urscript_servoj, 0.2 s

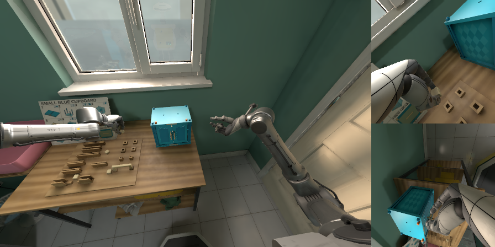R joints 16 40 -5 126 68 -77 165, 614 -213 256, 56 83 -4, -2 -3 -100, 7, tips 16 33 134, 17 68 136, 7 47 80, -11 43 71. L joints 74 68 -101 98 46 -27 63, 718 325 144, 3 -1 -100, -96 28 -3, 7, tips 16 -35 134, 16 -67 135, 7 -48 68, -11 -47 60. Torso joints 751. Base. Head -7 42. Camera 138 -10 696, 73 -9 -68, -12 -99 0
servoj([0.2769, 0.6911, -0.0915, 2.1949, 1.1838, -1.3492, 2.8763]) # right
rq_move(237) # right
set_thumb([0.016, 0.033, 0.134]) # right
set_index([0.017, 0.068, 0.136]) # right
set_middle([0.007, 0.047, 0.080]) # right
set_ring([-0.011, 0.043, 0.071]) # right
servoj([1.2855, 1.1909, -1.7665, 1.7174, 0.7997, -0.4674, 1.0945]) # left
rq_move(239) # left
set_thumb([0.016, -0.035, 0.134]) # left
set_index([0.016, -0.067, 0.135]) # left
set_middle([0.007, -0.048, 0.068]) # left
set_ring([-0.011, -0.047, 0.060]) # left
set_torso([0.751])
set_base([0.000, 0.000, 0.0000])
set_head([-0.1180, 0.7376])

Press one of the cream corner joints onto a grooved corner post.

servoj([0.2777, 0.6920, -0.0904, 2.1958, 1.1851, -1.3504, 2.8776]) # right
rq_move(236) # right
servoj([1.3898, 1.1479, -1.7760, 1.7606, 0.8446, -0.5744, 1.1603]) # left
rq_move(255) # left
set_thumb([0.018, -0.055, 0.127]) # left
set_index([0.019, -0.048, 0.128]) # left
set_ring([-0.011, -0.046, 0.060]) # left
